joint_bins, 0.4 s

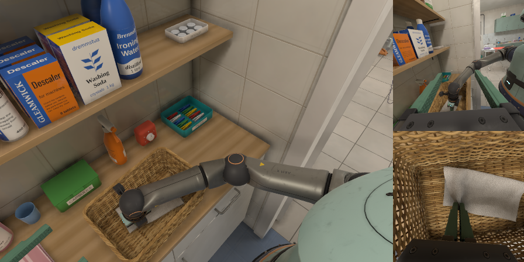R joints 76 -13 -89 50 -116 81 74, 520 90 919, 23 -5 -97, -15 -99 1, 4. L joints 35 52 14 102 -48 86 -37, 388 256 1314, 19 -98 -7, -98 -18 -4, 80. Torso joints 413. Camera 141 200 1725, 48 -49 -73, -72 -69 -1

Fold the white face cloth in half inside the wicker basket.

127 127 127 127 127 127 130 0 128 128 128 128 128 128 128 255 128
